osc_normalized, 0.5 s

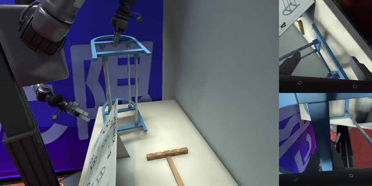R 380 -38 497, -28 25 -92, -28 -94 -17, 23. L 184 25 100, 62 -61 -49, 13 69 -71, 110. Base. Camera 47 -797 579, 48 78 -40, 84 -54 -5

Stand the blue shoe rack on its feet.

[0.316, -0.605, 0.147, 0.286, -0.090, -0.084, 0.99, 0.000, 0.000, 0.000, 0.000, 0.000, 0.000, -1.00, 0.000, 0.000, 0.000]
